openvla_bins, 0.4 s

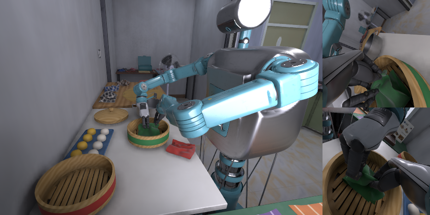R -84 107 905, 5 91 41, 11 40 -91, 0, tips 16 37 124, 22 50 125, 4 48 126. L -26 87 920, -33 82 47, 4 51 -86, 0, tips 13 -39 125, 21 -50 125, 5 -51 125. Base. Camera 1274, 3 -93 -36

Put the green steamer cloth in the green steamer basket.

129 143 126 128 129 131 0 128 128 128 128 128 128 128 128 128 128 145 130 123 130 127 0 128 128 128 128 128 128 128 128 128 128 128 128
